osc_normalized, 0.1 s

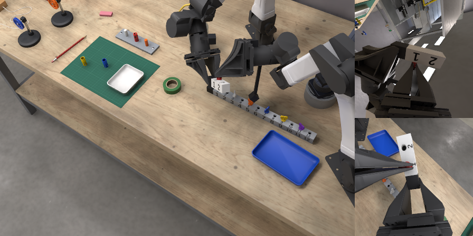R 336 -81 146, 11 74 -66, 97 6 23, 24. L 322 -60 188, 98 -12 16, 1 84 55, 2. Camera 573 644 1070, -9 -56 -82, -95 29 -10

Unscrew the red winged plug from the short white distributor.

[0.000, 0.000, 0.000, 0.000, 0.000, 0.000, 0.61, 0.000, 0.009, 0.001, 0.011, -0.005, 0.011, 0.13]
